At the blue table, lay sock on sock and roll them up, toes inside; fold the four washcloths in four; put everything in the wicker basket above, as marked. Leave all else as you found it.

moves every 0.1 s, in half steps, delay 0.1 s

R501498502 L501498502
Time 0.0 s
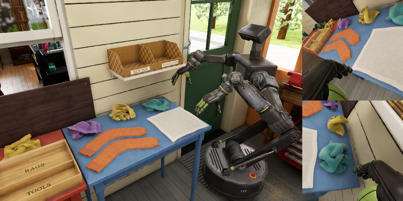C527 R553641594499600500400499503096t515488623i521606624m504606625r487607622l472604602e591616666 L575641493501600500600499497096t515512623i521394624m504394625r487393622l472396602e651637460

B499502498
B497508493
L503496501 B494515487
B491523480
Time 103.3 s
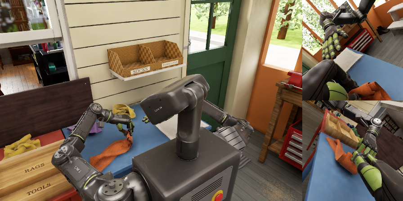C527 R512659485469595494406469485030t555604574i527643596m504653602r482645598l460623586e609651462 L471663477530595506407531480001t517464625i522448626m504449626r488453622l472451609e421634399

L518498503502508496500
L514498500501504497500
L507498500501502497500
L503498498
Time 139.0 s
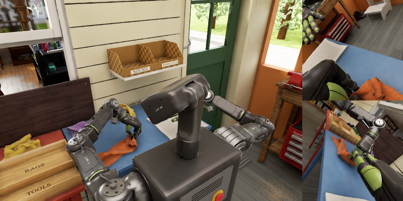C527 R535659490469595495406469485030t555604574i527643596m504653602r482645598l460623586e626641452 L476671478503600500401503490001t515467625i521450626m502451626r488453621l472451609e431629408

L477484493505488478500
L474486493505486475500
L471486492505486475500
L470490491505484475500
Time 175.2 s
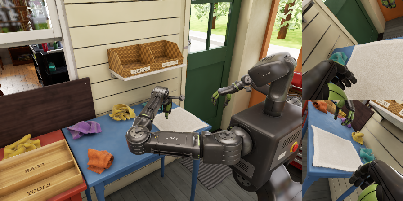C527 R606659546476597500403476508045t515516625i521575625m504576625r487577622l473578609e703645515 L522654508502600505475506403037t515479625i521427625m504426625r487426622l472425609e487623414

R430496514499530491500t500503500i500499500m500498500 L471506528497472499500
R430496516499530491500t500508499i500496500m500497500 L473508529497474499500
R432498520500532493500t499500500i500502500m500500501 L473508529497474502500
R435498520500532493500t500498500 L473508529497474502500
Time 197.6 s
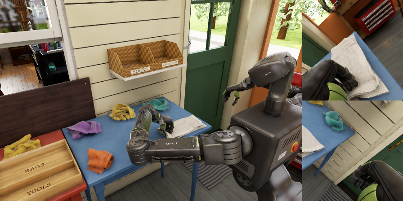C527 R620650539494600506432492573040t515519624i521574625m504574625r488575621l472576609e711631512 L522678496509599506417511446019t515470625i521436626m504436626r487439622l472434610e487633409

Lt500494499i500508499m500506499r500506500l500506500
Lt500495500i500507500m500506500r500506499l500506500
Li500506499r500507499l500506500
Lt500495500i500503499m500505500r501506500l500506500
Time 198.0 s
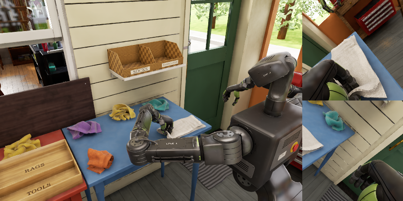C527 R620650539494600506432492573040t515519624i521574625m504574625r488575621l472576609e711631512 L522678496509599506417511446008t515465625i521442627m504442626r487447622l472442610e487633409

Lt500493499m500506499r501505500l500506500
Lt500493499m500502499l501506499
L496506498t501492498i500504499m500503499r500499500l501502499
Lt502481493i499511496m501507497r500499500l500501500
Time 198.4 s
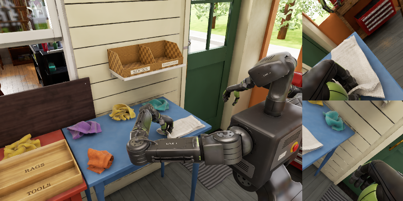C527 R620650539494600506432492573040t515519624i521574625m504574625r488575621l472576609e711631512 L522678496509599506417511446005t515463625i521443626m504443626r488452622l472449609e487633409

Lt503470486i499517493m501510495
L498506497t504467484i499519492m501511495
hold
hold
Li494516493
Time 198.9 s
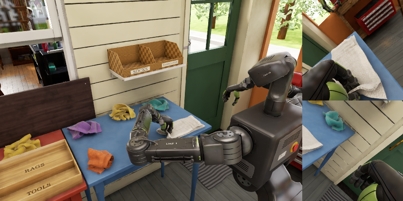C527 R620650539494600506432492573040t515519624i521574625m504574625r488575621l472576609e711631512 L522678497509599506417511446001t517461625i526445625m505444626r488451622l472449609e487633409

L500504496
hold
hold
R500498500 L499506498
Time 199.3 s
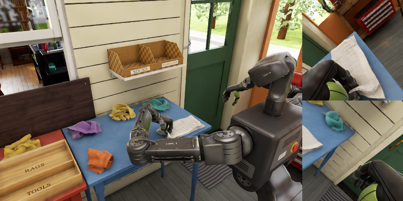C527 R620650539494600506432492573040t515519624i521574625m504574625r488575621l472576609e711631512 L522678496509599506417511446001t515460624i521444626m504444626r488451622l472449609e487633409

hold
hold
L499504498
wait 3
L499506498
hold
hold
L500498500498500501500
L503490501498500504500
L507478503496500505500
L512464507496500505500
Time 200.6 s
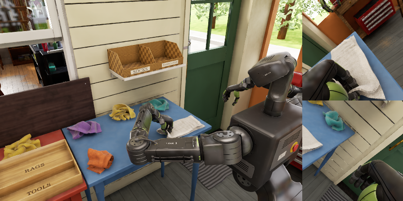C527 R620650539494600506432492573040t515519624i521574625m504574625r488575621l472576609e711631512 L522677496508600505416509446001t515460624i521444626m504444626r488451622l472449609e487632410

L516456511495500508500
L522452512495500510500
L528452518495500510500
L533454522494500509500
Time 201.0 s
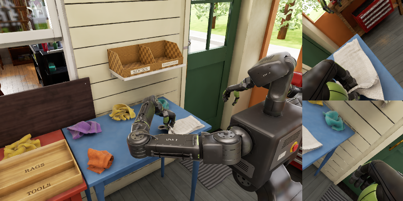C527 R620650539494600506432492573040t515519624i521574625m504574625r488575621l472576609e711631512 L526668499501600501416501446001t515460624i521444626m504444626r488451622l472449609e488626417

L536460522492498510500
L538466523493500512500
L539472525495500510500e517470549
L541476524495500510500e522466550
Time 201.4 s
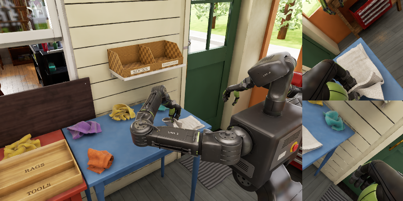C527 R620650539494600506432492573040t515519624i521574625m504574625r488575621l472576609e711631512 L533660505493600495416492446001t515460624i521445625m504444626r488451622l472449609e491620428

L544480524495500510500
L545482526494500509500
L541486524494500509500
L535492521495500508500
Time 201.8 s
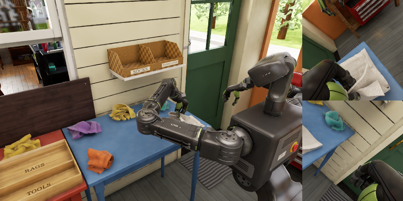C527 R620650539494600506432492573040t515519624i521574625m504574625r488575621l472576609e711631512 L541656510487599491417484446001t515461624i521445625m504445626r488451622l472449609e495616436

L526494514499500506500
L517496508499500503500
hold
hold
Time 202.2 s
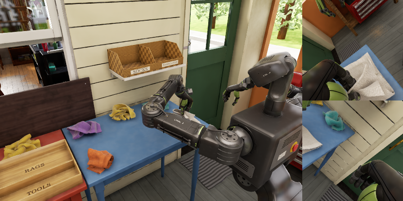C527 R620650539494600506432492573040t515519624i521574625m504574625r488575621l472576609e711631512 L548655514482598489418479447001t515461624i521445625m504445626r488451622l472449609e500613443

hold
hold
hold
hold
L507500503499500503500
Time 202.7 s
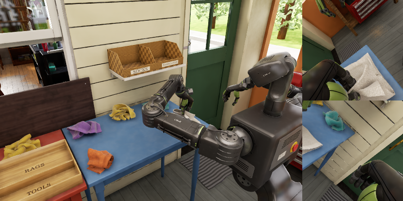C527 R620650539494600506432492573040t515519624i521574625m504574625r488575621l472576609e711631512 L547655514482598489418479447001t515461624i521445625m504445625r488451622l472449609e500613443

L514500508496500505500
L527502513495500508500
L536506520495500510500
L541510524493500512500
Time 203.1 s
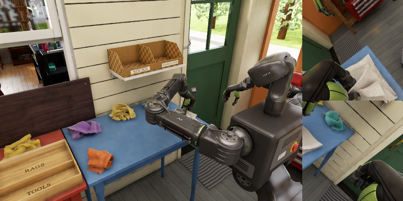C527 R620650539494600506432492573040t515519624i521574625m504574625r488575621l472576609e711631512 L553656517477596485419473448001t515461624i521445625m504445625r488451622l472449609e505612449

L541512524493500512500e547486544
L537516521493500512500
L536518520493500512500
L533524519495500510500
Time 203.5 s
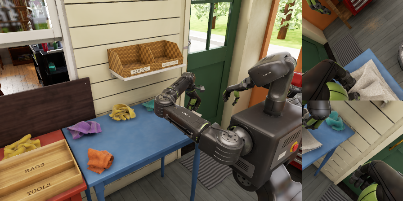C527 R621650539494600506432492573040t515519624i521574625m504574625r488575621l472576609e711631512 L560659522470593480422464449001t515461624i521445625m504445625r488451622l472449609e513610457

L532528517495500510500i499517493
L530532517495500510500
L526532514495500508500
L518526510496500505500
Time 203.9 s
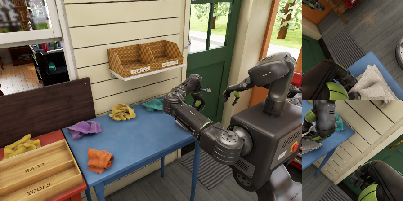C527 R621650539494600506432492573040t515519624i521574625m504574625r488575621l472576609e711631512 L567667526462589475425455452001t516461625i524446625m505445625r488451622l472449609e525613465

L510516505498500504500
L503506501
L501500497501500502500
hold
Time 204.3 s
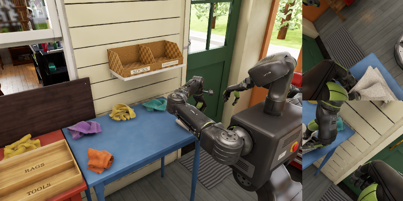C527 R621650539494600506432492573040t515519624i521574625m504574625r488575621l472576609e711631512 L569669527461588474426453452001t516461625i524446625m505445625r488451622l472449609e528614467

hold
hold
L501506497498500501500
L500514496
L500518496498500504500
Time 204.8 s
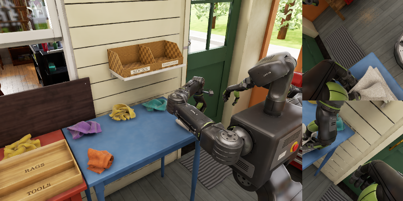C527 R620650539494600506432492573040t515519624i521574625m504574625r488575621l472576609e711631512 L569671527460588474426452452001t516461625i524446625m505445625r488451622l472449609e528614467

L498518497
hold
L499502498
hold
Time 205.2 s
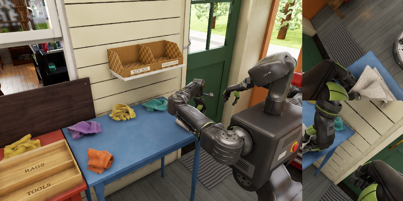C527 R621650539494600506432492573040t515519624i521574625m504574625r488575621l472576609e711631512 L569674527458587473427450453001t516461625i524446625m505445625r488451622l472449609e529616468

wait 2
Lt503469485i496515493
L501496497t502478490i496509495m500505497r499495500l500495500
L501494497498500501500t500497497i498498499m499495499r499487500l499489501
L499492498t499511500i498489500m499489500r500484500l500483500
Lt500514500i499488500m500489500r501490500l501489500
L500494496500502500500t500514501i498490500r501493500l501494499
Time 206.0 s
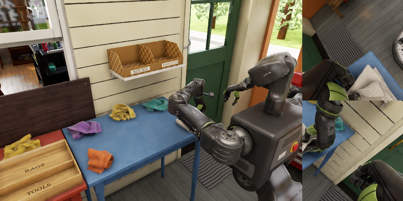C527 R621650539494600506432492573040t515519624i521574625m504574625r488575621l472576609e711631512 L569673527458586472427450453014t515466624i522438625m504437625r487437622l472436610e530615468

L500494496t500505500i499496500r500496500l501496499
L499494498m500500501
Li500501500m500501500l500498500
hold
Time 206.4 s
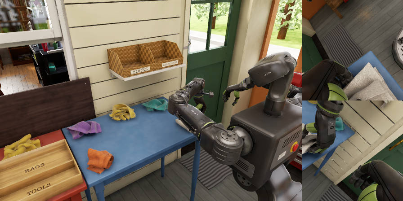C527 R620650539494600506432492573040t515519624i521574625m504574625r488575621l472576609e711631512 L568672527458586472427450454028t515475624i521432625m504432625r488433622l473431609e530615468

hold
hold
L508494502502500499500t500506500i500493500m500493500r500493500l500493500e509492504
L516490506503500498500
L524484511503498498500t500505500
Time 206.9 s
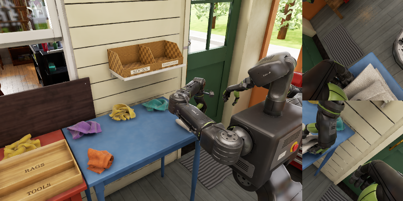C527 R620650539494600506432492573040t515519624i521574625m504574625r488575621l472576609e711631512 L570672528458587473427450453033t515477624i521429625m504429625r488428622l472426609e530614468

L526480514506498494500m500498500
L525472513509496487500
L519466507513492482500
L515460502514490481500
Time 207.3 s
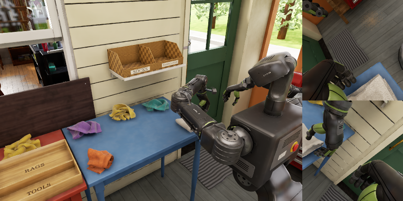C527 R621650539494600506432492573040t515519624i521574625m504574625r488575621l472576609e711631512 L576666531467592477425460448040t515480624i521426625m504426625r488425622l472423609e532613469

L515458498514492481500
L511462495511494484500
L506472494507496488500
L502486496
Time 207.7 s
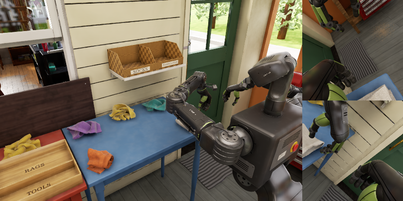C527 R620650539494600506432492573040t515519624i521574625m504574625r488575621l472576609e711631512 L579660531478596483424472441040t515480624i521426625m504426625r488425622l472423609e527612466

L501494497502498499500
hold
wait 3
L498500497
hold
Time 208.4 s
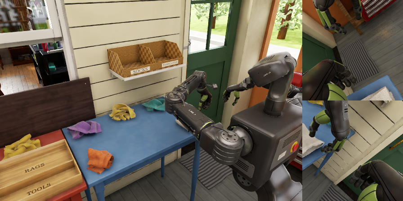C527 R621650539494600506432492573040t515519624i521574625m504574625r488575621l472576609e711631512 L579659531479597484424474440040t515480624i521426625m504426625r488425622l472423609e526612465

hold
hold
B500504500
B500514500
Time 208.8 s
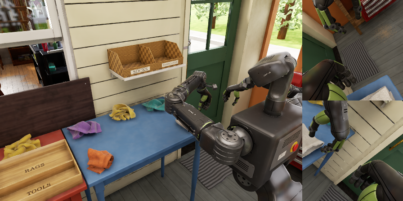C527 R620650539494600505432492573040t515519624i521574625m504574625r488575621l472576609e710631512 L579659531479596484424474440040t515480624i521426625m504426625r488425622l472423609e525612465

B501528500
B501542500
R490494492502500499500 B501552501
B502558501
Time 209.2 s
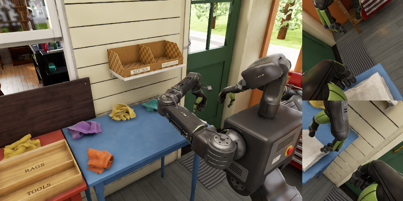C527 R606650530494600506432492573040t515519624i521574625m504574625r488575621l472576609e695632504 L564659522479597484424474440040t515480624i521426625m504426625r488425622l472423609e510612456

B502559500
L506500501 B501555500
B501547501
B501537501
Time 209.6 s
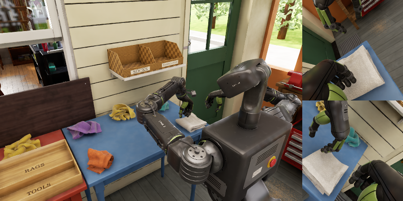C527 R586650518495600506432492573040t515519624i521574625m504574625r488575621l472576609e680631493 L545659511480597484424474440040t515480624i521426625m504426625r488425622l472423609e495612446

B501524500
B500510500
hold
R506500501
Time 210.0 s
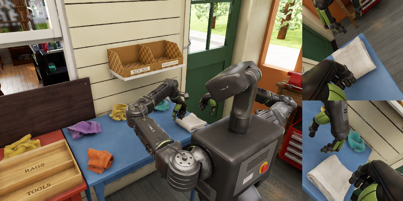C527 R579650514495600506432492573040t515519624i521574625m504574625r488575621l472576609e670631487 L538659506479597484424474440040t515480624i521426625m504426625r488425622l472423609e485612440

hold
hold
hold
hold
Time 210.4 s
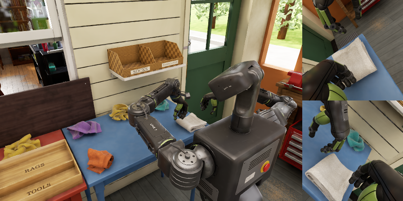C527 R580650514494600506432492573040t515519624i521574625m504574625r488575621l472576609e670631488 L538659506479597484424474440040t515480624i521426625m504426625r488425622l472423609e485612440

hold
hold
hold
R494498502t500505500i500496500m500495500r500495500l500495500 L492496495502496499500
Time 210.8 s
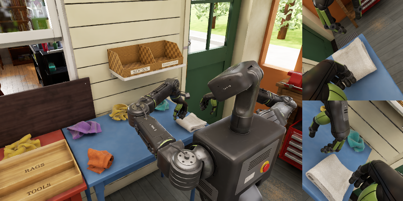C527 R580650514494600506432492573040t515519624i521574625m504574625r488575621l472576609e670631488 L538659506479597484424474440040t515480624i521426625m504426625r488425622l472423609e485612440

R488498508500502500500 L485494491503494498500
R481500515500506500500l500497500 L474490486505488497500
R473502522502508499500t500503499 L464486480507482493500
R466502531503510501500t501509498i500497499m500498499 L452484476509478492500
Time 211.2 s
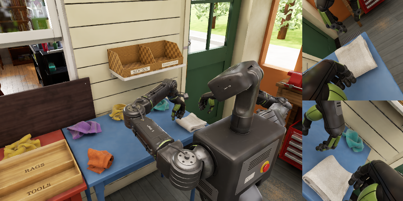C527 R576651518494600506435492575030t515525624i521570625m504569625r488570621l472572609e664636492 L533657504483598486429478433040t515480624i521426625m504426625r488425622l472423609e478612436

R460504537503512501500t500501500i500501500m500499500 L442484476511474491500
R458506541503514501500t500505500i500498500m500498500 L438482473512470490500
R458508541503514501500t500495501i500500501m500501500 L437482472512470490500e440496439
R457508544503514501500t500496501 L438484473512470490500e446496437
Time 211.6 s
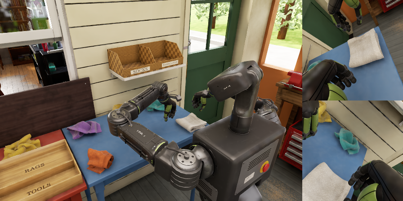C527 R567653527494600508443491581024t515529624i521569625m504568625r488570621l472572609e651642498 L521654499493599492444490417040t515480624i521426625m504426625r488425622l472423609e464611423

R457510544503514501500 L436488474512470492500e453498437
R457512544503514501500 L436492474512470492500
R457510544503514501500 L437490476512468492500
R456510542503512501500 L437492479511468495500
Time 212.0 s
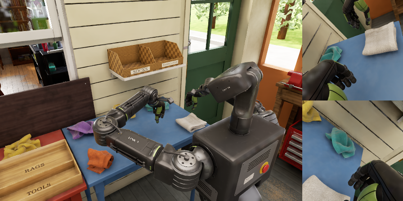C527 R559655536495599509451490586030t515525624i521569625m504569625r488570621l472572609e642646502 L509653495499600500462500407040t515480624i521426625m504426625r488425622l472423609e456612413

R456512542503512501500 L437494479511468498500
R457516544504514502500 L438494480512468500500
R457516544504514502500 L438494480512468500500
R459518543503512501500e454498506 L442496483511468498500
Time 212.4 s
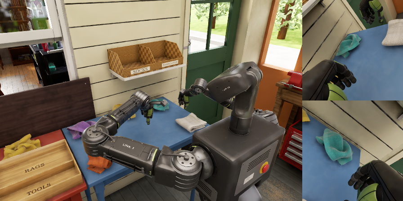C527 R549659546495599511459488591030t515525624i521569625m504569625r488570621l472572609e630648504 L495651491500600509486509401040t515480624i521426625m504426625r488425622l472423609e450613400

R460518542503512501500 L443496484511470498500
R468514535504510502500 L452498488509474499500
R474514526503508501500 L463500490506480501500
R483508518503506501500 L474496493504486500500
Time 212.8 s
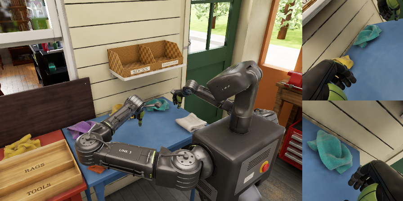C527 R540663556496599512468487594030t515525624i521569625m504569625r488570621l472572609e618648505 L482651488498599516509516402040t515480624i521426625m504426625r488425622l472423609e447614390

R489504512503504501500 L482496495503490501500
L493498497
hold
L502498499500500500500
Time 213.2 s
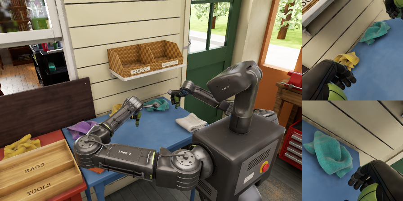C527 R539664557496599514469486594030t515525624i521569625m504569625r488570621l472572609e616648505 L480651488497598517514517402040t515480624i521426625m504426625r488425622l472423609e446615389

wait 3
L503498501
L504498500
hold
hold
